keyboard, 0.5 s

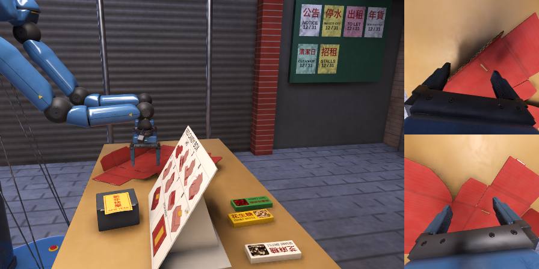R -240 439 1175, -4 100 2, -98 -3 -19, 94. L -300 441 1475, -4 100 -2, 98 4 19, 94. Base. Camera 502, 0 26 97, 100 -1 0

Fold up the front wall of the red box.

R> d5 f1 s7 k1 L> d4 f2 w4 x1
